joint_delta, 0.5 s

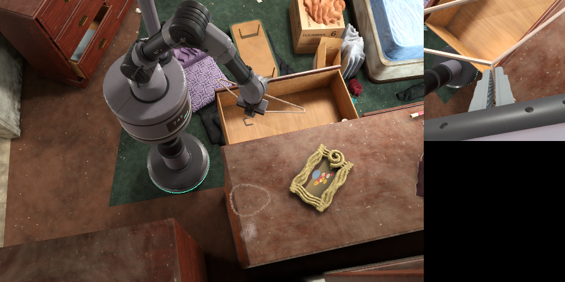R joints -18 33 115 5 38 -106, 417 165 450, -4 13 -99, 98 21 -1, 6. Torso joints 403. Camera 691 -403 1705, -25 28 -93, 81 59 -4

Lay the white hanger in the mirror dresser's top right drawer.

R380656370500472438494
